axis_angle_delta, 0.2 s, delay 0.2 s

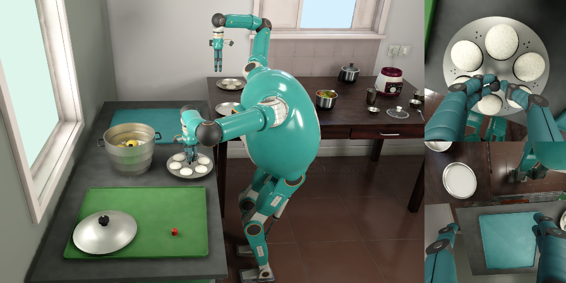R 245 -365 331, 0 0 -100, 0 100 0, 126, tips 0 -75 146, 12 74 147, -12 74 147. L 394 150 58, 0 0 -100, 42 -91 0, 8, tips 0 15 144, 12 -9 145, -12 -12 146. Base. Camera 369 1680 1046, -4 -86 -51, -100 4 2

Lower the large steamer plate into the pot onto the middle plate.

right position: 0.0 0.0 0.0
left position: 2.1 5.7 5.8; rotation: 0.15 0.80 0.59 0.8; gripper: 0.0; thumb: 0.0 -2.5 -1.3; index: 0.0 1.8 -0.9; middle: 0.0 2.1 -1.0
base: 0.0 0.0 0.0
